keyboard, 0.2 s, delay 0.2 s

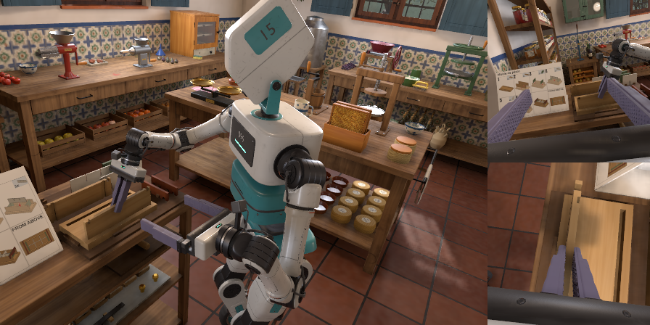R -377 752 1015, -23 91 -36, -84 0 55, 11. L -128 504 680, -82 9 57, 57 2 82, 128. Base. Camera 853, 5 46 89, 99 -10 0

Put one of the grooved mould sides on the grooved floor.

R> d1 f4 w1 x11
